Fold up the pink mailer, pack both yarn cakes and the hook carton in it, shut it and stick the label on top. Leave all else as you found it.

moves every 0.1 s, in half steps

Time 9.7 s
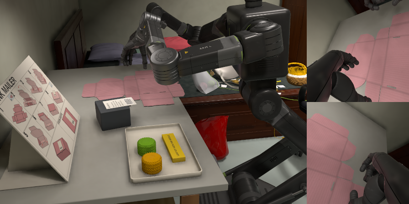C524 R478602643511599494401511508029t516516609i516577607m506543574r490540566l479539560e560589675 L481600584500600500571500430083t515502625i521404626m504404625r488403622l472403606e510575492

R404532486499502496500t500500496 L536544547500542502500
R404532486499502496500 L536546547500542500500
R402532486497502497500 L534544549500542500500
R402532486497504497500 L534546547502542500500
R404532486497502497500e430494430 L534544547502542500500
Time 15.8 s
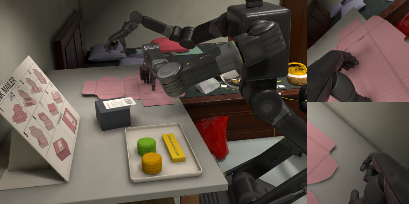C524 R447606659491600498402491483030t516516607i516578607m506544574r490540566l479539560e546588666 L495632606499600501516502401085t515503624i521404625m504403625r488403622l472403606e516592506

R457550449496520476500
R452558444495522472500 Lm499503501
R452558444495522472500
R452558446495524472500 Lt500496501
R457550451496522476500
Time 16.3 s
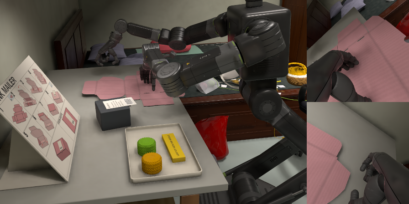C524 R436621646513599493401513501030t516516607i516578607m506544574r490540566l479539560e530585650 L495632606499600501516502401085t515503624i521404625m504403625r488403622l472403606e516592506

R466540461498516482500 Lm499504501
R474532469498514484500
R479532472499512486500
R491538480500508492500 Lt499496500m500504501
R508548492499504496500
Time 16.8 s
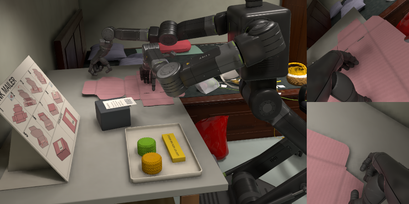C524 R430630638526596488404527512030t516516607i516578607m506544574r490540566l479539560e518575632 L495632606499600501516501401084t515503624i521404625m504403625r488403622l472403606e516591506

R515540501 Lm500505501
R511518502 Lt499496501
R508502500
R515498501 Lt499495501m499505501
R519498502
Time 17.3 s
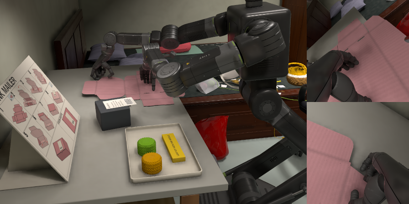C524 R432635638526596488405527512030t516516607i516578607m506544574r490540566l479539560e521581636 L495632606499600501516501401084t515502625i521404625m504403625r488403622l472403606e516591506

R521498501 Lm499506501
R515492501
R508486498
R503480497i500499500 Lm499506501
R503476497500500502500
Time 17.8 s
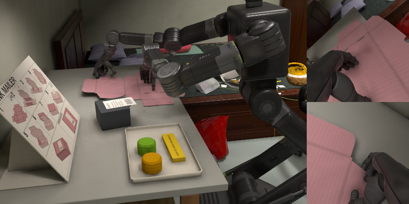C524 R435634638526596488405527512030t516516607i516579607m506544574r490540566l479539560e524585640 L495632606499600501516501401084t515503624i521404625m504403625r488403622l472403606e516591506

R506466499503498514500
R513456501508494527500 Lt499495500m499507500
R517456502509494531500i500499500e552538562
R517466502507494527500i500498500 Lm500507501
R516472500506494523500 Lm500507501
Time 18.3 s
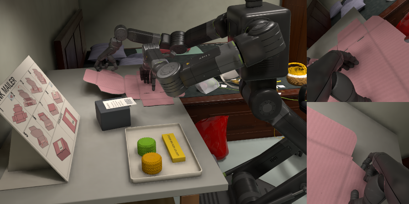C524 R437625639508599494401509510030t516516607i516579608m506544574r490540566l479539560e533591651 L495632606499600501516501401084t515503624i521404625m504404625r488403622l472403606e516592506

R516472500507492521500
R525460502508486523500
R538446505508480525500 Lt499494501
R550436511507476519500
R554434512503476512500
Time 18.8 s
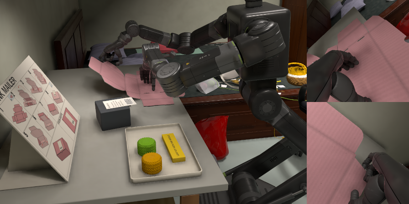C524 R444615641490599500401490497030t516516607i516578608m506544574r490540566l479539560e544594661 L495632606499600501516501401084t515503624i521404625m504403625r488403622l472403606e516592506

R558436511500478502500
R564442511500482498500i500497499 Lt500494501m500508501
R551460506499488496500
R526480504
R496500526
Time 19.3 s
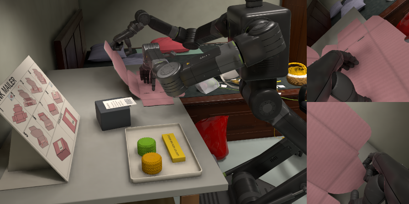C524 R455604643489599499402489484030t516516607i516578608m506544574r490540566l479539560e551591669 L495632606499600501516501401084t515502624i521404625m504403625r488403622l472403606e516591506

R476508555
R468508580 Lm500508501
R466508582i500499499
R477506557i500501500
R489502523
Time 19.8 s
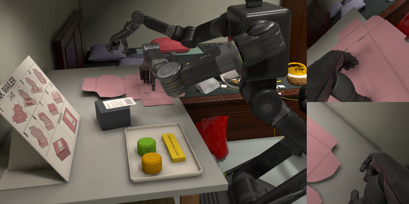C524 R449606658490599498402490484029t516516607i516576607m506544574r490540566l479539560e549588669 L495632606499600501516501401083t515502624i521404625m504404625r488403622l472403606e516591506

Ri500502501
hold
Lm500507501
hold
hold
R500498498 Lt499495501
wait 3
Rt500500501i500500501 Lm499507501
Rt501497506i500505508m500500508r500499502 Lt499496500
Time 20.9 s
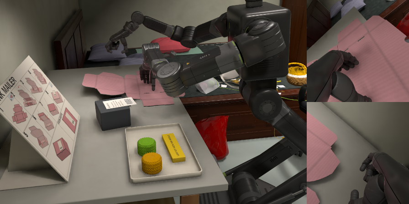C524 R448606660490599498402490484030t516516607i516578608m506544574r490540566l479539560e549588669 L495632606499600501516501401083t515502625i521404625m504404625r488403622l472403606e516591506

Rt502489514i501515516m499508528r500498517l501498510
Rt500480515i503523514m498535545r497519546l500505533
Rt496477509i504517507m498557539r496557551l496534546
Rt500485502i502507501m499553519r497561534l491562531 Lt500496501
Rt500493500i502504500m500528504r500545508l493555508 Lm500506501
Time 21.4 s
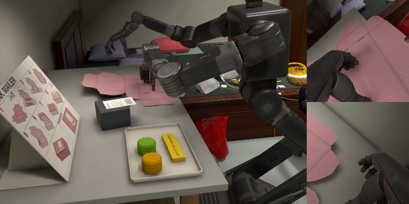C524 R448606660490599498402490484093t515491624i519603625m504596626r486587624l475572609e549588669 L495632606499600502516502401083t515502624i521404625m504404625r488403622l472403606e516592506

Rt500497499m500511499r501519498l498526496
Rm500503500r501508498l501509496
Rm500502500
Rl500504498
R500498498500504498500r500501500l499503499 L501506494t500497500
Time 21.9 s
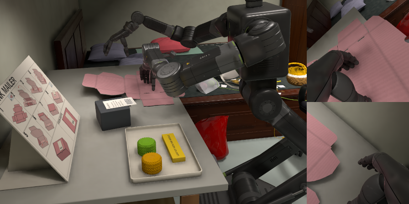C524 R448606660490599498402490484096t515488623i521605625m504606625r488606622l473601604e549588669 L495632606499600501516501401083t515502625i521404625m504404626r488403622l472403606e516591506

R500498498492514492500 L501480494
R498500499484524485500l500501499 L510458498497500503500e488472501
R498498499479530482500 L533458511497500515500t500502500m500501500e485458506
R500498498479532482500l500502499 L559480523496500528500m500496499e494476518
R500496498479532482500 L571496532496502534500t500503500m500495499
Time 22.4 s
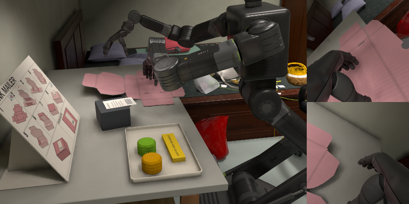C524 R448607659499599487400500504096t515488623i521605625m504606625r488607622l473602604e545586666 L500626608490599499516500401080t515501625i521404625m504408626r488403622l472403606e514586506

R500500498479532482500 L574502534496502534500m500496499
R497500497480530484500 L569502533496502534500
R498502499482530484500 L562506528497500530500
R498500499481532482500 L541516517498500519500
R500500498479532482500 L515528505
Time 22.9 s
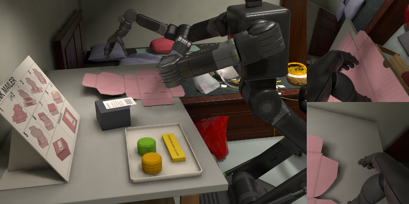C524 R447607659507595470405515527096t515488623i521604625m504606625r488607622l472605602e540584663 L514627615466594497515502401083t515502625i521404625m504404625r488403622l472403606e516588516

R499500496479530482500 L501536498
R500500498479530482500 L501532496
R500500498479532482500 L501520498
R498502500479532482500 Li501500501
R498504499479532482500 Lt503499500i502500501
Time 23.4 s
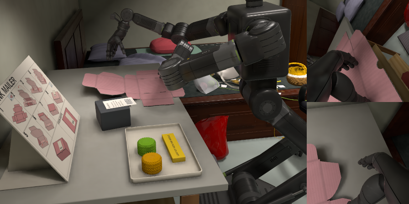C524 R447607658510585449420538547096t515488623i521604625m504606625r488607622l472605602e535581659 L515632616464593497515503401084t512504624i519405625m504404625r488403622l472403606e518590516

R498502500479530482500 L497516495498500499500
R500502500479530482500 Lt504498500i503499500
R500502498479530482500 Lt505498500i504499500
R500502498481532482500 Lt505497500
R500502498481532482500 Li504498500
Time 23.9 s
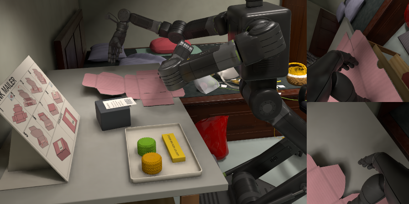C524 R446608657507573432442558557096t515488623i521604625m504606625r488607622l472605602e532578656 L515632615465593498514503401084t513504624i520405625m504404625r488403622l472403606e517590516

R500500498479532482500 Lt505496501
R502502500479530482500 Li504499500
R502502500479530482500 Lt505496501
R501502498479530482500 Lt506496501i504499500
R501502496479532482500
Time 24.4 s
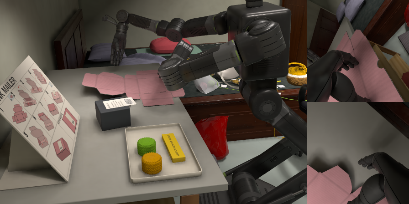C524 R446609657497560420468575557096t515488623i521604625m504606625r488607622l472605602e529575654 L515632615465593498514503401084t514504624i520405625m504404625r488403622l472403606e517590516

R501502498479532482500 Li504498500
R501502498479532482500 Lt506495501
R501502498479530482500 Lt506495502
R501502498479530482500 Li504498500
R501502498479530482500
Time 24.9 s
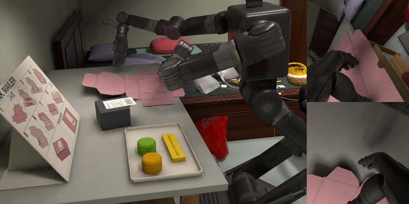C524 R445609656482546413494588547096t515488623i521604625m504606625r488607622l472605602e527572652 L515632615465593497515503401084t514503624i521404625m504404625r488403622l472403606e517590516

R503502495481530482500 Lt506494501
R502510493482528484500 Li504498500
R499538488489518490500 Lt503497501i502500500
R499556486 Lt501494501i500503500m500502500
R500542490 Lt501493501i500504501
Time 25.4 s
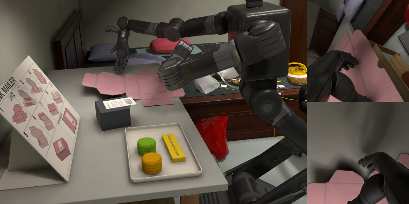C524 R445615654470538412512593536096t515488623i521604625m504606625r488607622l472605602e527575651 L515632616465594497515503401084t514503625i520405625m504405625r488403622l472403606e517590516

hold
R500498498 Lt502493501
Lt502494501
Li502503500
hold
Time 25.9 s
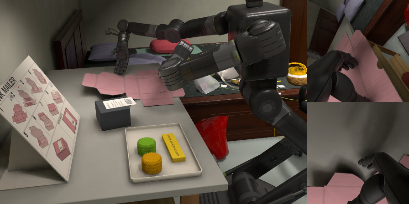C524 R445618654470538412512593536096t515488623i521604625m504606625r488607622l472605602e527576651 L515632616465594497514503401083t513503624i519405625m504406625r488403622l472403606e517590516

hold
Li502502501
Lt503496501m500499500
Li502501500
Li502501500
Lt503495500i502502500
Lt503495501
hold
Lt503496501i502501501
hold
